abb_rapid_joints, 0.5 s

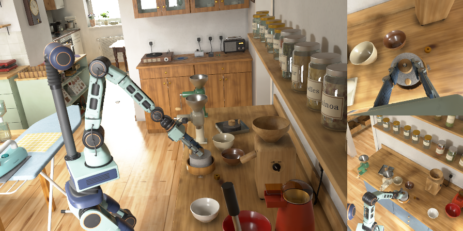R joints 18 10 -13 132 -10 -4 12, 484 -264 104, 57 -35 -74, -52 -85 0, 41. Torso joints 324. Base. Camera -243 -1620 929, 38 85 -38, 89 -44 -10
MoveAbsJ [17.8,10.1,-12.5,132.2,-9.7,-4.3,12.0], vmax, fine, tool0;
g_MoveTo 41.4;
Set_torso [323.6];
Set_base [0.0,0.0,0.0];

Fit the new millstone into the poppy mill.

MoveAbsJ [18.2,10.2,-12.2,132.1,-9.9,-4.3,12.2], vmax, fine, tool0;
g_MoveTo 54.7;
Set_base [0.1,0.0,0.0];
